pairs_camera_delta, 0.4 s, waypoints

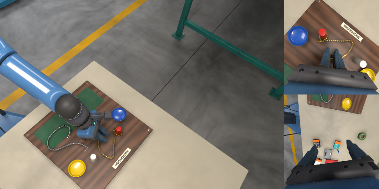R -376 219 545, -5 50 87, 95 29 -11, 94. L -146 158 877, 35 55 76, -17 84 -52, 15. Base. Camera 859, 10 -52 -85

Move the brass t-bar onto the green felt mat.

R: position x=+1 y=+0 z=+0 | L: position x=+0 y=+1 z=+1 rotation rx=-0.3 ry=-0.2 rz=+0.2 grip=-15 | base forward=+0 left=+0 turn_left=+0.0
